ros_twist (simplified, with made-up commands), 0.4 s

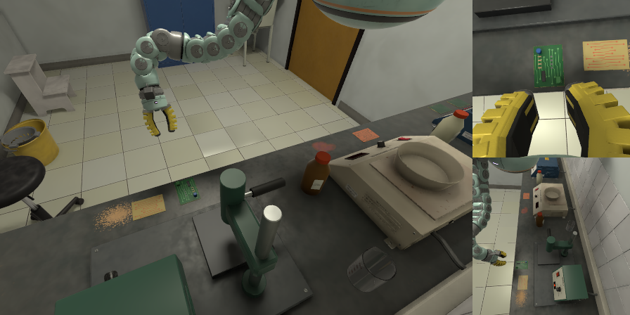R 486 311 210, -40 41 -82, 71 70 0, 27. Camera 136 770 640, 18 -68 -71, -96 -28 3

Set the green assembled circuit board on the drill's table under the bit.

twist: {linear: {x: -0.001, y: 0.000, z: -0.094}, angular: {x: 0.00, y: 0.00, z: 0.00}}
gripper: {position: 0.025}
